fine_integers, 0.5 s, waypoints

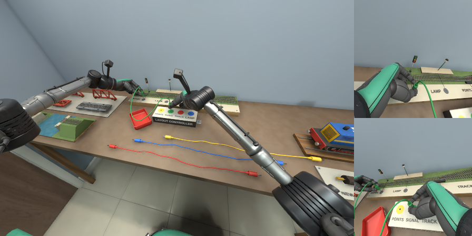R 611 179 82, 6 76 -65, 98 -16 -10, 2, tips 11 34 125, 16 57 126, 7 44 64, -10 42 57, -22 41 52. L 696 382 73, 8 -75 -66, -98 -19 10, 2, tips 11 -34 124, 16 -58 126, 7 -45 65, -10 -42 58, -22 -41 52. Base. Head 15 31. Camera 183 23 417, 70 22 -68, 25 -97 -6
61058,17890,8151,-18689,-15082,-7632,199,1092,3381,12487,1574,5725,12640,672,4435,6432,-999,4224,5717,-2152,4104,5174,69566,38209,7264,18984,-14990,7692,206,1071,-3439,12396,1628,-5797,12591,667,-4493,6466,-984,-4229,5775,-2184,-4135,5231,0,0,0,2573,5383

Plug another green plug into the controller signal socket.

61007,17970,7068,-18639,-15109,-7780,0,1352,4234,12252,1687,4867,12385,669,4478,6390,-1011,4224,5705,-2112,4105,5191,69562,38210,7261,18984,-14988,7691,0,1320,-4246,12187,1716,-5062,12372,666,-4494,6480,-1004,-4248,5740,-2154,-4134,5239,-6,12,-2,2563,5385
